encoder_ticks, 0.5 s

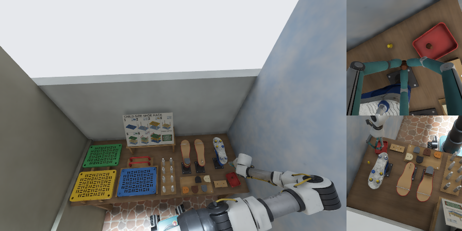R joints 23 105 -77 119 45 -38 -65, 292 -642 913, 15 -24 -96, -36 89 -28, 10, tips 0 -12 199, 10 6 199, -10 6 199. Torso joints 510. Base. Camera 47 -34 2033, 63 -18 -75, -28 -96 -1
2312,3241,1166,3406,2563,1610,1303,10,0,-12,199,10,6,199,-10,6,199,510,0,0,2048

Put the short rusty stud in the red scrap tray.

2272,3130,1148,3314,2683,1561,1369,0,0,-5,197,0,1,195,0,0,195,510,0,0,2048
